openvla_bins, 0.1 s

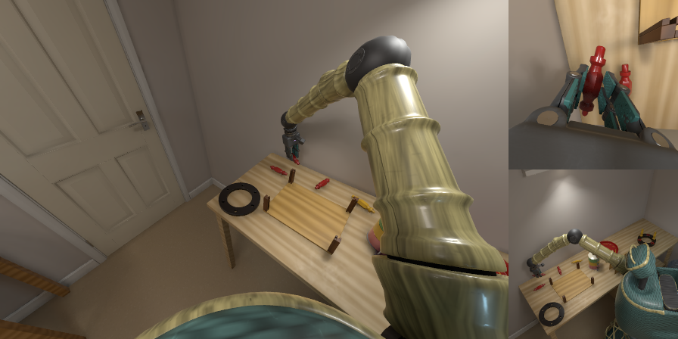R 226 -86 1000, 22 70 68, -88 45 -18, 28. Base. Head -8 40. Camera 700, 0 -76 -64

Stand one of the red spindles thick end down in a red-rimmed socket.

131 122 112 145 126 134 1 128 128 128 128 128
